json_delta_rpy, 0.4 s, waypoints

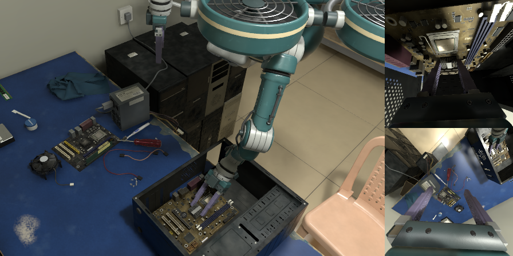R 349 10 455, 0 0 -100, 0 100 0, 80. L 184 318 36, 48 45 -75, -69 73 0, 40. Camera 275 978 1083, -4 -71 -71, -100 -2 8

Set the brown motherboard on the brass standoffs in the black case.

{"right": {"position": {"x": 0.1, "y": 0.2, "z": 0.1}}, "left": {"position": {"x": -0.4, "y": -0.3, "z": -7.0}, "rotation": {"roll": 0.0, "pitch": -0.1, "yaw": 0.0}, "grip": 0.38}}
